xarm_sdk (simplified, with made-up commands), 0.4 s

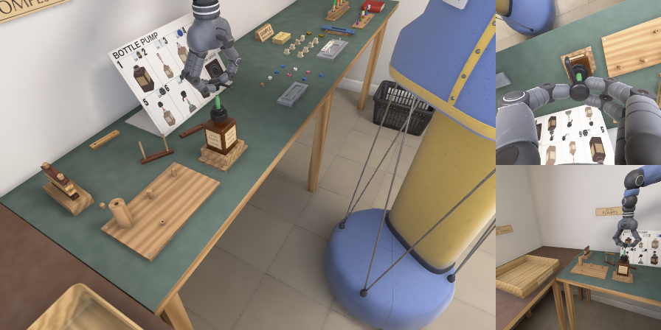R 645 -265 237, -1 0 -100, 97 25 -1, 19, tips 0 -23 157, 15 20 159, -15 19 159. Base. Camera 829 449 651, -25 -68 -69, -93 38 -3
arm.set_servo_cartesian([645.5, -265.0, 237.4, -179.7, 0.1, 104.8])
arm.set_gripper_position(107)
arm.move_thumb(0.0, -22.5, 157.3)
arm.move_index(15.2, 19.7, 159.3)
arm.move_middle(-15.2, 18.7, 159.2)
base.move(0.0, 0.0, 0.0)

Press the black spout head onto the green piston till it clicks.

arm.set_servo_cartesian([644.6, -263.7, 234.3, -179.9, 0.1, 103.5])
arm.set_gripper_position(26)
arm.move_thumb(0.0, -6.9, 149.0)
arm.move_index(15.2, 5.0, 152.3)
arm.move_middle(-15.2, 5.1, 152.9)
